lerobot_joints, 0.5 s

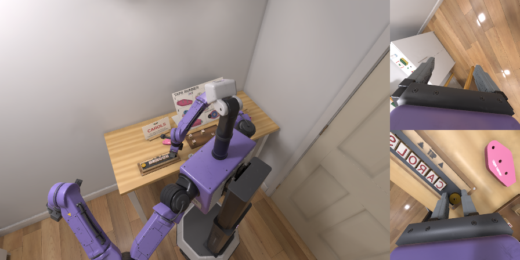R joints 105 24 61 121 -81 -71 -96, 387 -24 50, 16 8 -98, 55 -83 3, 32. L joints 144 111 71 116 -57 -145 166, 358 589 285, 26 31 -91, -88 -32 -36, 94. Torso joints 752. Base. Camera -181 445 1142, 42 -50 -76, -73 -68 4
{"right_j1.pos": 104.8, "right_j2.pos": 24.1, "right_j3.pos": 60.8, "right_j4.pos": 120.7, "right_j5.pos": -81.2, "right_j6.pos": -70.6, "right_j7.pos": -96.1, "right_grip.pos": 34, "left_j1.pos": 143.8, "left_j2.pos": 111.1, "left_j3.pos": 70.8, "left_j4.pos": 115.5, "left_j5.pos": -56.7, "left_j6.pos": -144.5, "left_j7.pos": 166.1, "left_grip.pos": 100, "t1.pos": 752.1, "forward.pos": 0.0, "left.pos": 0.0, "turn_left.pos": 0.0}

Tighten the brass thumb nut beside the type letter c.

{"right_j1.pos": 103.2, "right_j2.pos": 21.4, "right_j3.pos": 62.8, "right_j4.pos": 113.0, "right_j5.pos": -65.3, "right_j6.pos": -76.4, "right_j7.pos": -111.5, "right_grip.pos": 34, "left_j1.pos": 143.8, "left_j2.pos": 111.1, "left_j3.pos": 70.8, "left_j4.pos": 115.6, "left_j5.pos": -56.8, "left_j6.pos": -144.5, "left_j7.pos": 166.0, "left_grip.pos": 100, "t1.pos": 752.4, "forward.pos": -0.1, "left.pos": 0.0, "turn_left.pos": 0.0}
